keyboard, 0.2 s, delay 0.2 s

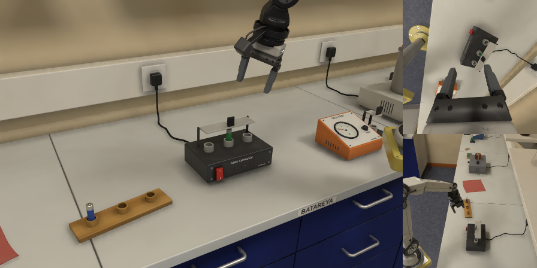R 114 251 756, -20 97 13, -85 -24 47, 53. Camera 1387, 0 45 90, 100 -1 0

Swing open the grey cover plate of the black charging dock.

> a5 f11 w20 k3 e21 j4 x12
